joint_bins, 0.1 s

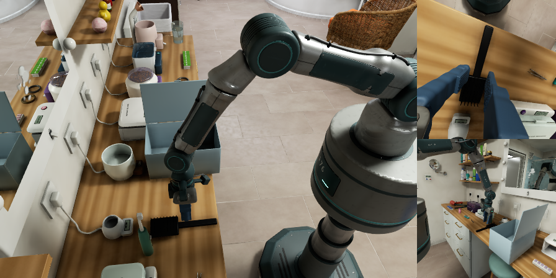R joints -1 64 89 21 29 -18, 621 49 78, -1 17 -98, -1 98 17, 34. Torso joints 371. Camera 605 576 935, -8 -71 -70, -99 10 0

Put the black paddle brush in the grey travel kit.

128 130 127 129 127 128 98 128
